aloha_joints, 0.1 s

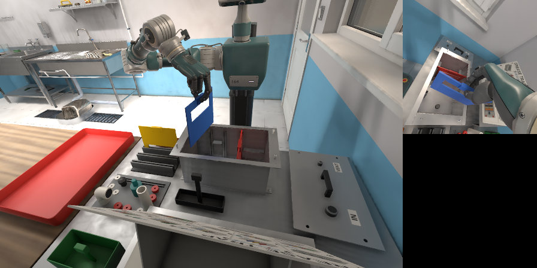R joints 101 56 -73 109 117 -76 -17, 456 -96 334, 1 2 -100, 26 97 2, 7, tips 14 35 124, 23 57 126, 6 57 126, -10 42 56, -22 42 51. Torso joints 654. Base. Camera 995 73 587, -77 -26 -58, -26 96 -9
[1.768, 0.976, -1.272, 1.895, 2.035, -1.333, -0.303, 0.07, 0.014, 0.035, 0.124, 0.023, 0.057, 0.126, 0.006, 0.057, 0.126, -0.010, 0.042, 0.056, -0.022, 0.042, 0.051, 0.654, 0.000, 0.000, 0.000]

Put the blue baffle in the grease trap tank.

[1.729, 0.979, -1.276, 1.907, 2.029, -1.314, -0.345, 0.00, 0.016, 0.051, 0.118, 0.022, 0.048, 0.123, 0.005, 0.050, 0.122, -0.010, 0.042, 0.056, -0.021, 0.041, 0.051, 0.654, 0.000, 0.000, 0.000]
